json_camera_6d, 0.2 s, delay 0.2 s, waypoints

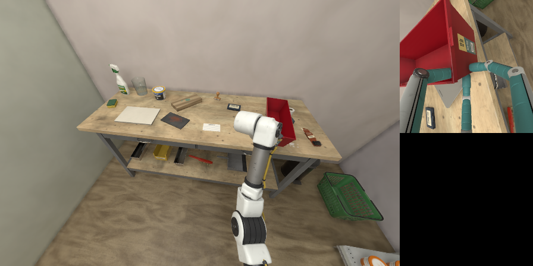R 347 26 680, 63 21 75, -64 68 35, 2, tips 0 -1 198, 10 6 198, -9 5 198. Base. Head 5 45. Camera 1576, 0 -70 -71
{"arm": {"position": [0.347, 0.026, 0.680], "rotation": [0.440, 0.700, -0.563, -0.643, 0.683, 0.347], "gripper": 0.002, "thumb": [0.000, -0.001, 0.198], "index": [0.010, 0.006, 0.198], "middle": [-0.009, 0.005, 0.198]}, "base": [0.000, 0.000, 0.000], "head": [0.087, 0.787]}

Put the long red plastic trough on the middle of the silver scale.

{"arm": {"position": [0.348, 0.025, 0.679], "rotation": [0.448, 0.705, -0.549, -0.638, 0.683, 0.356], "gripper": 0.018, "thumb": [0.000, 0.011, 0.194], "index": [-0.015, -0.007, 0.187], "middle": [0.014, -0.010, 0.186]}, "base": [0.042, 0.005, 0.011], "head": [0.087, 0.788]}
